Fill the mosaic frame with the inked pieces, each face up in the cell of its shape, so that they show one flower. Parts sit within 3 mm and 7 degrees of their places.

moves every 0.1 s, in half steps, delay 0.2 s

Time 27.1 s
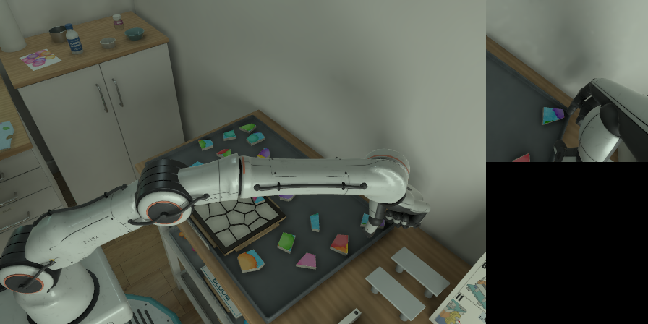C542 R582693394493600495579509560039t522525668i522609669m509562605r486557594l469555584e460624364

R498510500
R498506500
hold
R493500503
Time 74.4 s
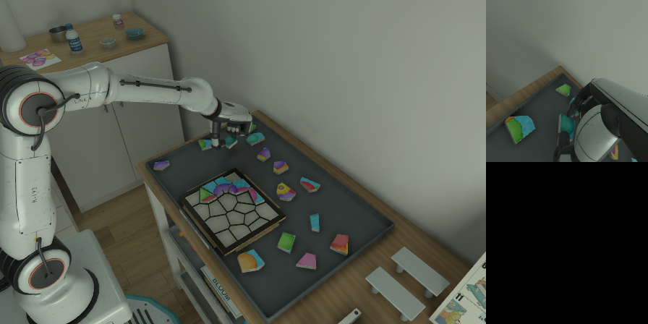C542 R483693479500600499561500579019t524538655i524593657m509564589r486561579l469559573e404584380

R502498466500466500500
R502500464500464502500
R503500460500460502500
R502498455500456502500
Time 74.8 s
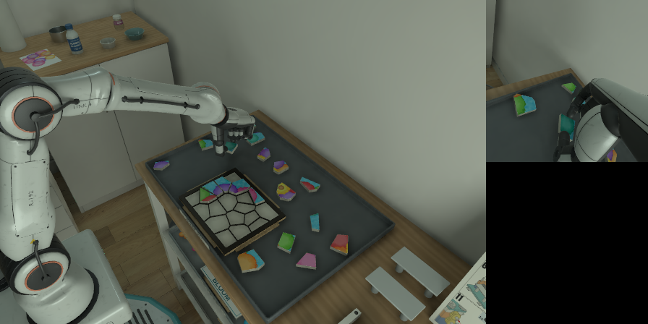C542 R483693473501600499543500591019t524538655i524593657m509564589r486561579l469559573e405583377

R504498448501450502500
R506498442501442502500
R506500433500434502500
R506500430497428503500
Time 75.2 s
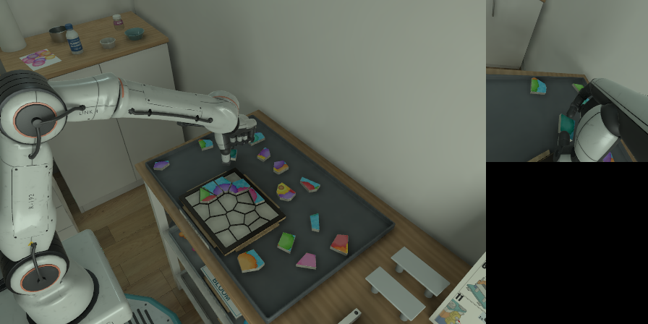C542 R484693463501600500509500600019t524538655i524593657m509564589r486561579l469559573e410584375

R506502433497434503500
R505508446497448503500
R503512464497466503500
R500512482495482503500
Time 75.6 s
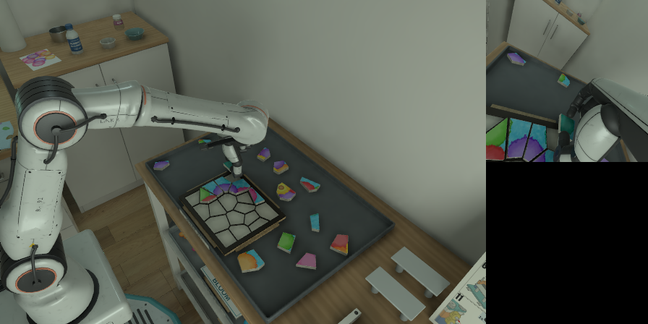C542 R486693450501600501460499592019t524538655i524593657m509564589r486561579l469559573e419588376

R498508491
hold
R499500498
hold
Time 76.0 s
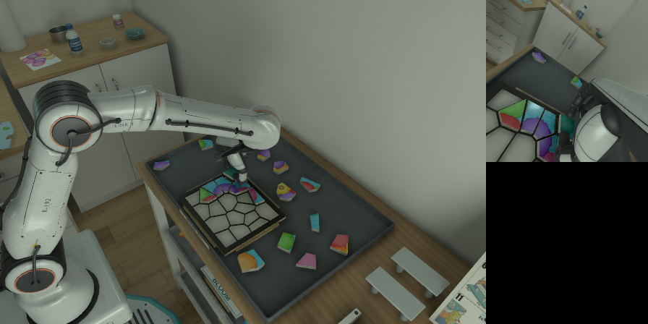C542 R486695446500600500450500587019t524538655i524593657m509564589r486561579l469559573e422590377

hold
hold
hold
R498498500
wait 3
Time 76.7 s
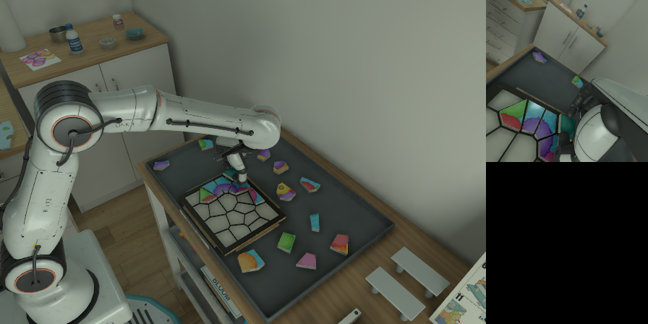C542 R486695447500600499450500587019t524538655i524593657m509564589r486561579l469559573e422590377

R499502498
R500506498
R500508498500498500500
R499506498
R498504500
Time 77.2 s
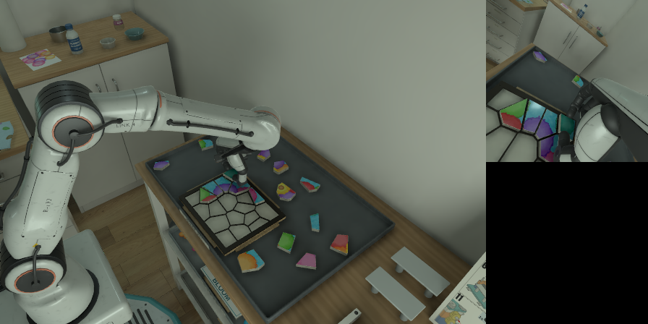C542 R486696446500600499450500586019t524538655i524593657m509564589r486561579l469559573e423590377

R498502500t501505499i501495498
R499502498t500502500i500498500
R499502498t500499500i500501500
Rt500498500i500502500
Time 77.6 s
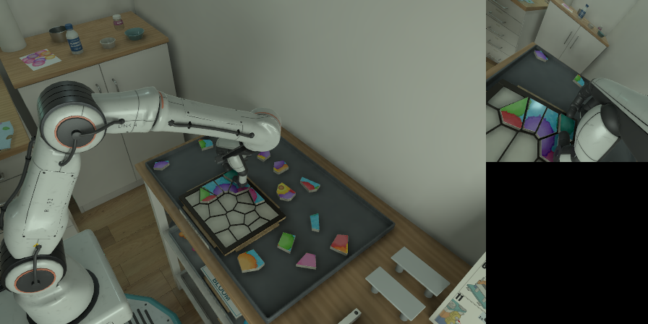C542 R485697446500600499449501586019t525538655i525593657m509564589r486561579l469559573e423590377

hold
hold
hold
R500492498
R500484500t500502500i500499500m500498517r500496514l501496512
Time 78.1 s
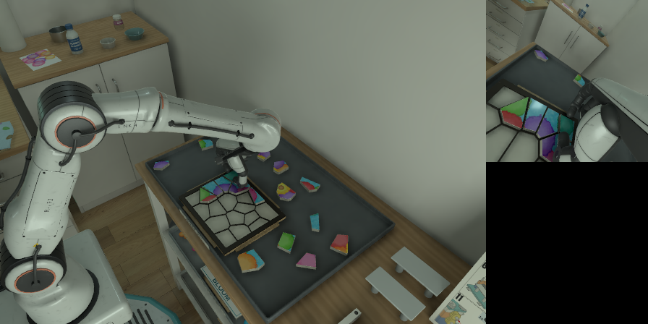C542 R486698446500600499449501586021t524537655i525595657m509564589r486561579l469559573e423590378

R501476502t500505499i500497499m500498515r500496513l501496511
R506476508502496500500t500507498i500495498m500499507r500499506l501499505
R523482524502490499500t500501500i500499500m500500503r500500503l500500502
R541492543501482496500i500501501l500500502
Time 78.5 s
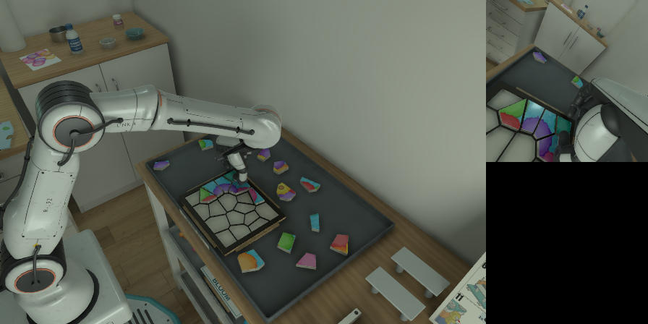C542 R486694447500600500448500586014t525541654i524592656m509562602r486557591l470555583e423590378

R554496558503476497500
R560498566503472497500
R559502563503474495500
R553502556503478495500
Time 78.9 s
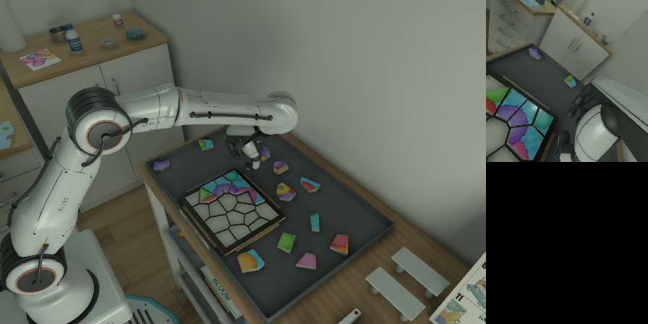C542 R498692459502600502435500576016t524540655i525593657m509562605r486557593l469555584e435602387

R548500550505480497500
R541508545505482497500
R531516532503486497500
R518516519
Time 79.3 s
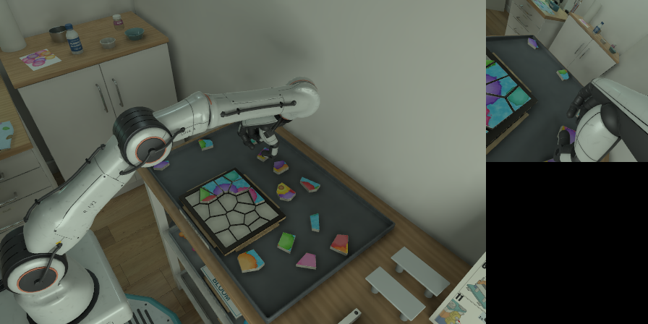C542 R508694471503600504424500564016t524540655i525593657m509562605r486557593l469555584e447620396

R506514508502498499500
hold
hold
hold
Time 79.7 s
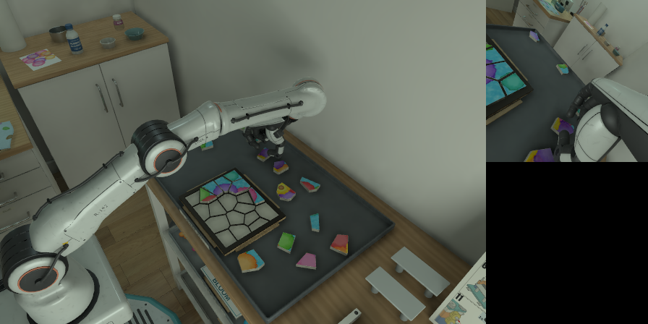C542 R511697474504600505421500562016t524540655i525593657m509562605r486557593l469555584e450627399

hold
R500506498
R500514498
R500518498
